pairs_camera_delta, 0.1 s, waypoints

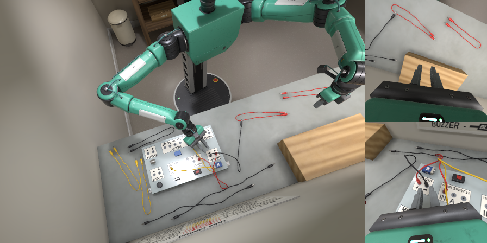R 117 140 950, 59 70 41, -68 70 -23, 18. L 583 -76 774, 10 38 92, 88 -46 10, 22. Base. Camera 1033, -10 -38 -92

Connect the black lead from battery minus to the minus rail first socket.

R: position x=-8 y=-24 z=-29 rotation rx=+0.6 ry=-0.2 rz=-0.1 | L: position x=+1 y=+0 z=+1 rotation rx=-0.3 ry=+0.0 rz=+0.0
